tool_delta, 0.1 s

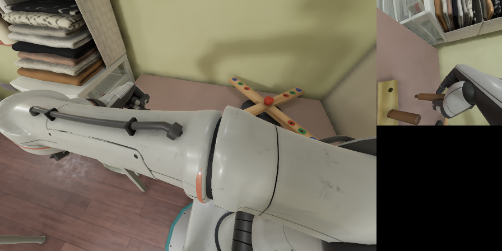R -138 377 332, 59 77 26, -34 -5 94, 6, tips 21 49 176, 22 87 178, 10 64 89, -14 61 79, -31 59 72. Camera 558, 0 78 63, 100 0 0

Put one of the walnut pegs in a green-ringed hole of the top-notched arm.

R449519517501499502494t501513496i502489497m500500500r500500500l501500500
